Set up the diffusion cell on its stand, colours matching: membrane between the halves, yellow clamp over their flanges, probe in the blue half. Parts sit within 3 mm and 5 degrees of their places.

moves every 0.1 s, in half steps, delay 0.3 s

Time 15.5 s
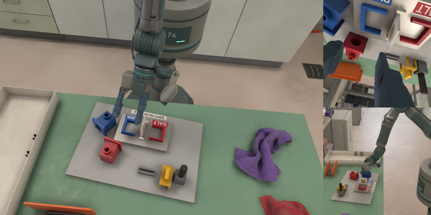C556 R489664344486584448597501475059e506521413

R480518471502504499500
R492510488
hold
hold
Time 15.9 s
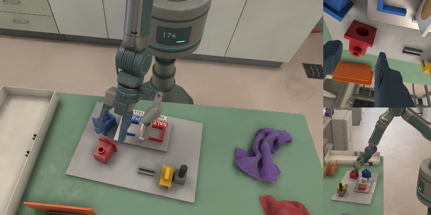C556 R479668331483585451595500468059e502528408

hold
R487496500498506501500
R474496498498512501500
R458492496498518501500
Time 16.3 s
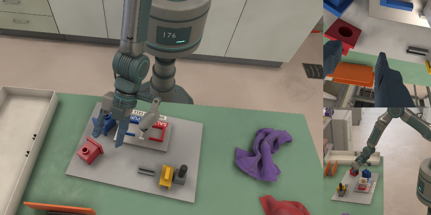C556 R477669330483586451594500467059e501530407

R450490498499520503500
R447492499498522501500
R453496498500522500500
R464502496500518500500
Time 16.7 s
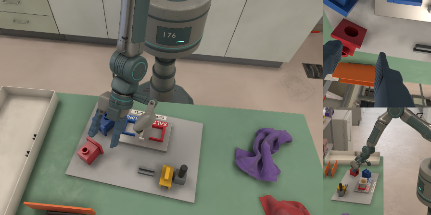C556 R472669329479585452592500460059e500531407

R477506497500512500500
R490506499500506500500
hold
hold
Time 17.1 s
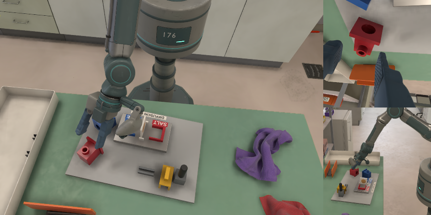C556 R462669327472585456585501447059e496534406

hold
hold
R494516494
R486534485
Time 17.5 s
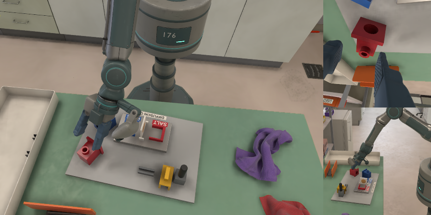C556 R461669327471585457584500445059e496534406

R480550480
R481550479
R485542484
R488530489
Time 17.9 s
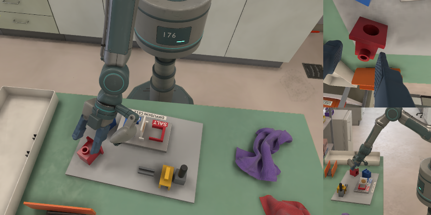C556 R458676324471585457584501445059e494541403

R492514496
hold
hold
R502496503498500501471
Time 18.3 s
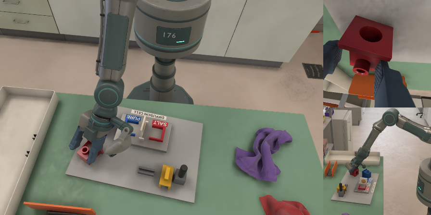C556 R455683321471585457584501445059e492548400

R502498503
hold
R502498503500500500500
hold
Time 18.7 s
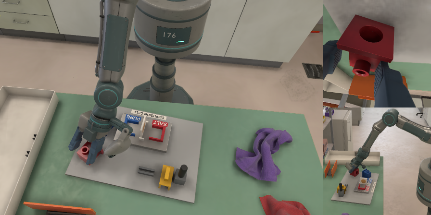C556 R455683321471585456584501445055e492548400

hold
R502498506
hold
hold
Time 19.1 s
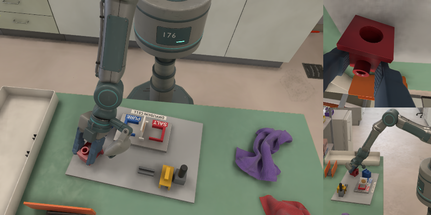C556 R455683320471585457584501445041e492548400

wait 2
R503498508
hold
R503498508
hold
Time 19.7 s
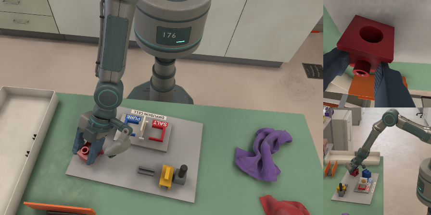C556 R455683321471585456584501445041e492548400

hold
R508478502498498501500
R514460496498496504500
R526446492497486509500
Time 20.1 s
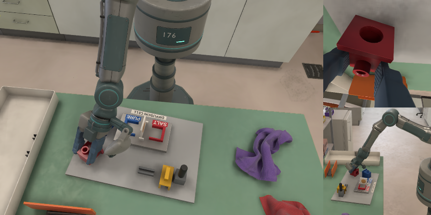C556 R455683321471585456584501445041e492548400

R537448491498476515500
R546452492498468520500
R547460496499466521500
R549466500498464520500
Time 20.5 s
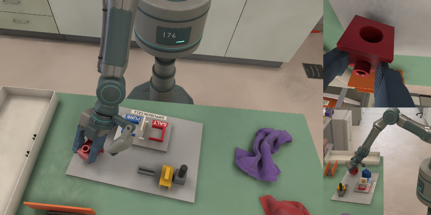C556 R459676319470583453587503451041e496542402

R550470503500464516500
R553472505498462514500
R554474509496460514500
R559476512497460512500
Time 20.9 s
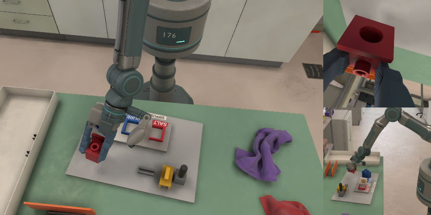C556 R468668318471578445595516473041e501536404

R561478513497460508500
R561480513496460505500
R560486517497458503500
R561488521497458501500
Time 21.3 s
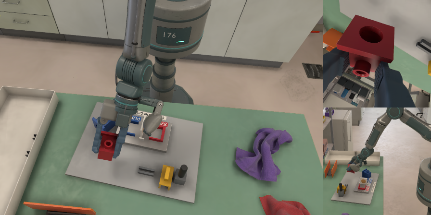C556 R478664319479576438597524496041e503532405

R561488522498458499500
R560490526500458497500
R560494528501458496500
R559496531501458493500
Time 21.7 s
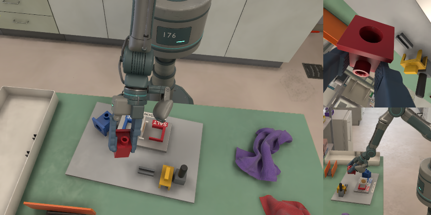C556 R492661322499573432593526527041e503527408

R557498532505458493500
R555502535505458493500
R550504538506460495500
R546508542509460496500
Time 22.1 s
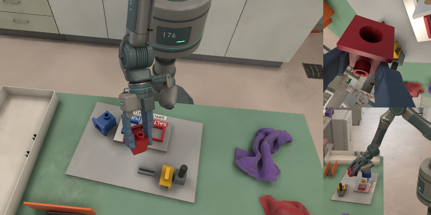C556 R504660328521574436582523553041e501526410

R541510543510460497500
R535514545512460498500
R529518548513460500500
R519522551516460502500
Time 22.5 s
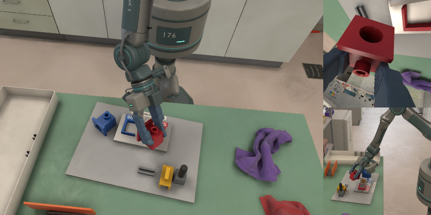C556 R513661334538575446566518573041e500526410

R511526552516462503500
R499526547516466505500
R493524540515470508500
R490518532513476509500
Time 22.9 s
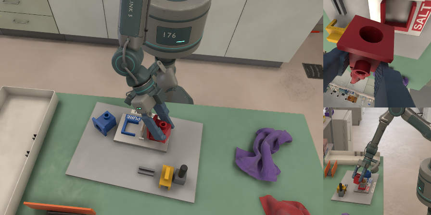C556 R519665344551579467543510590041e499529408

R491512523508484506500
R494504511505492503500
hold
hold
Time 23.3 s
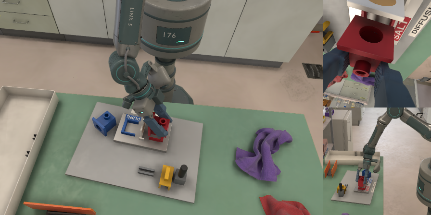C556 R517671352552584488522500598041e497533406

hold
hold
hold
R502496500
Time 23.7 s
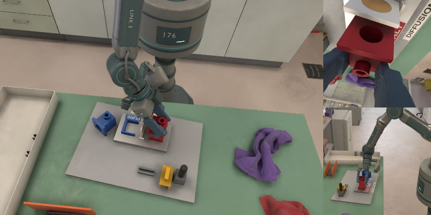C556 R517671353552585490520499598041e497534406

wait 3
R495504503
R486510503
R480512504
R482510504498498502500
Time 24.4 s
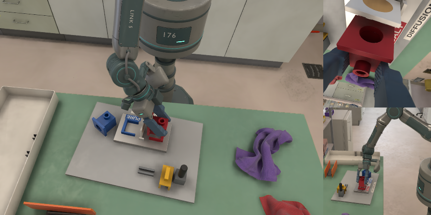C556 R517671353552585490520499598041e497534406

R491510504
R498512502
R502512502
R502510502
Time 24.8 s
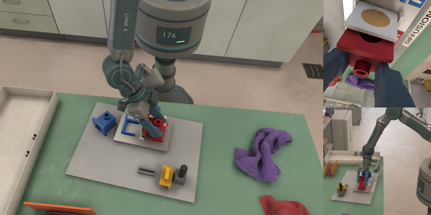C556 R513674353552585490519499598041e495536405

R500510502
R500512502
R500510502
R502502502
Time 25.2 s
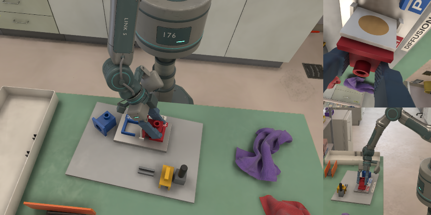C556 R513677353552585490519500598041e494538404

hold
hold
R503500504500500500518
hold
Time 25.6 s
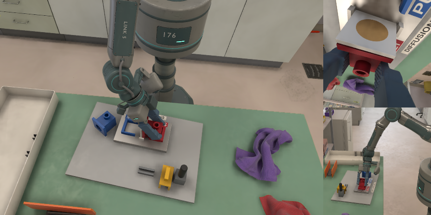C556 R513679353552585490519500598041e494540403

hold
hold
hold
hold
hold
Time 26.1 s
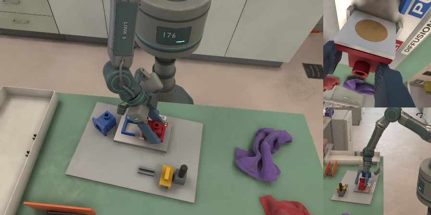C556 R513679354552585491519499598059e494540403

hold
R491480508500502500500
R482462512498506500500
R466438515494510501500
R460430514494514501500
R463444508493524497500
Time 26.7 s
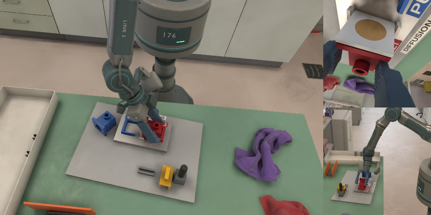C556 R512677354552585490520500598059e494539404

R476470503494532493500
R484488500496538491500
R485490501496538489500
R486490502496540491500
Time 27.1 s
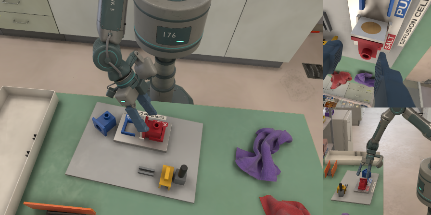C556 R504665356550583477536504593059e490527413

R484492504496540493500
R485494502497540495500
R482494503498540494500
R481494502499540496500
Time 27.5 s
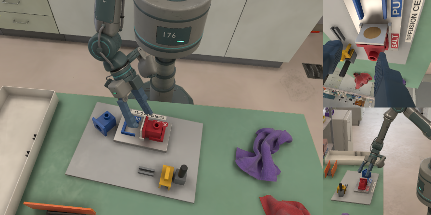C556 R500664356547579461561503579059e487525416

R480494502500540497500
R479496503500540500500
R478496503502540501500
R478498505501540503500
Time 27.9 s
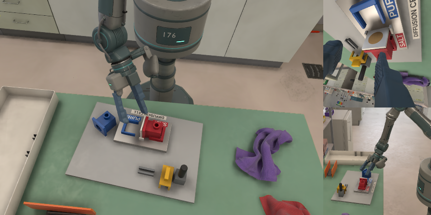C556 R497663355538578450579501562059e487523417

R476498505503540504500
R476498504503540504500
R475498503505540504500
R475500505505540504500
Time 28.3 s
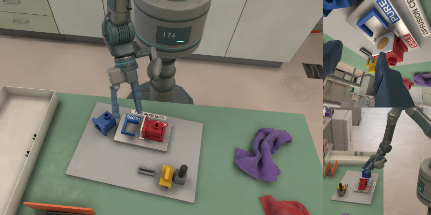C556 R491663356520579442594502534059e490521418

R476500505505540503500
R475502506505540505500
R473502505506540505500
R474504507506540502500
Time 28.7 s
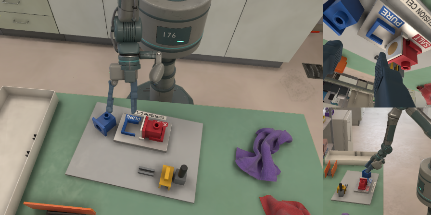C556 R486664356501581442600503506059e495519418

R476504507504540500500
R476506506504540500500
R476506504504540497500
R478508503505542495500
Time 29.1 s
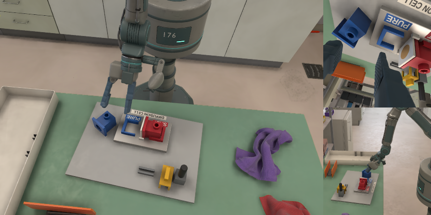C556 R481665357486583446598505482059e498519417

R480508504504540494500
R484508502502536495500
R487510502502532495500
R491508501501526495500
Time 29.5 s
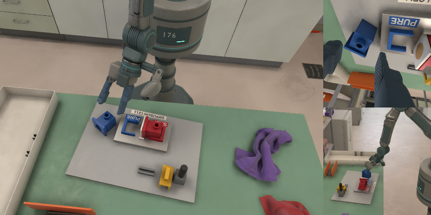C556 R475667357473586456588503452059e501521414

R494504502499518496500
R497500502500510497500
hold
R503498503
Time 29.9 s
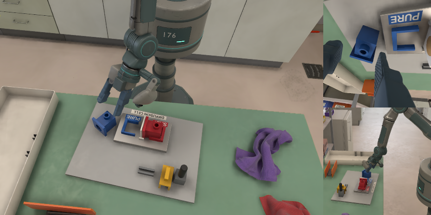C556 R473669357468587462577500436059e502522413

hold
hold
hold
R493516498
R484536490
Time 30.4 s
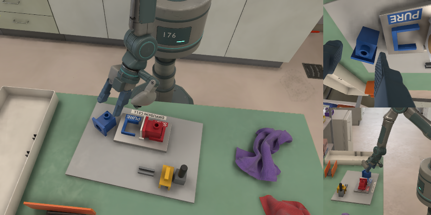C556 R473669357468587463576500435059e502523412

R479550484
R479550481
R483542486
R487530490
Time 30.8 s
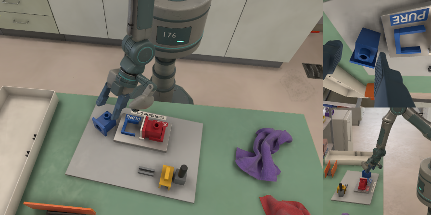C556 R470676355468588464576501435059e499528409

R493512498
R498502501
hold
R501498502498502501471
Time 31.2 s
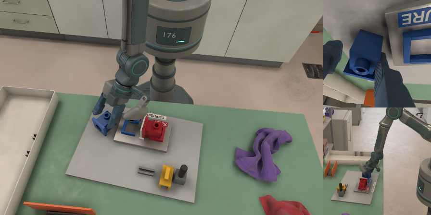C556 R467683353468588463576500435059e497535405

hold
R501498502500500500500
hold
hold
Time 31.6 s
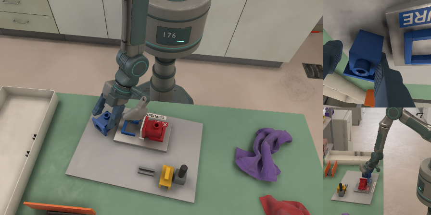C556 R467683353468587463576500434057e497535405

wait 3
R503482503500496500500
R504470502500492500500
R505466503500482500500
R508476504500470500500
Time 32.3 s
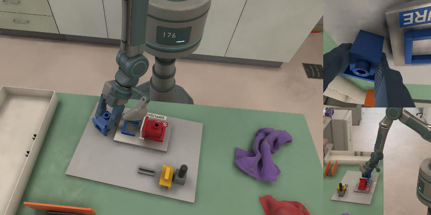C556 R467683353468587463576500435041e497535405

R510482503500462500500
R511484502500460500500
R511484503500460500500
R512484503500460500500
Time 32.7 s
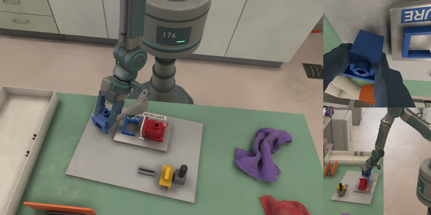C556 R468677353474587459585500448041e495530409

R514486503500460500500
R516486503500458500500
R515488505500458500500
R515488506500458500500
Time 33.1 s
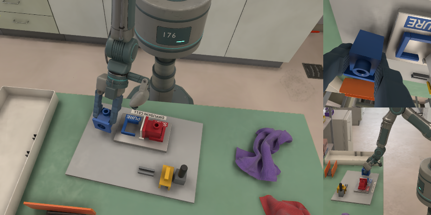C556 R470675353485587454595500470041e491528412

R516488505498458500500
R518486506498458500500
R518488507500458500500
R517490506500458500500
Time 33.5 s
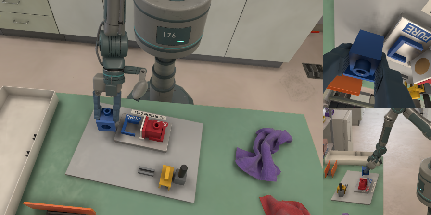C556 R473673353499588452600500499041e487527414

R517492508500458500500
R519490508500460500500
R519490507500460500500
R521492507500458500500
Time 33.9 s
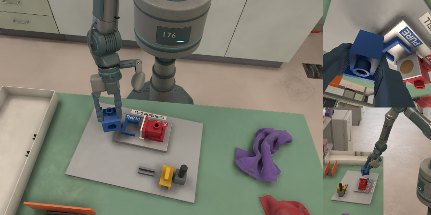C556 R476671354514587453596500528041e484526416

R519494511500458500500
R518494509500458500500
R517494508500460500500
R517496507500460500500
